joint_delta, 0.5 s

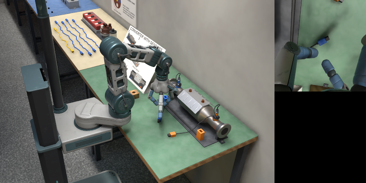R joints 34 -40 -12 135 0 58 -146, 436 -66 109, 0 0 -100, -89 46 0, 18, tips 0 -19 153, 122 0 140, 0 18 152, -122 0 140. Torso joints 578. Base. Camera -210 -1246 1118, 33 75 -57, 92 -40 0

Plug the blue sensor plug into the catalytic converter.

R502499531522500447485519t500491504i502500498m500511505r498500498 B500500500
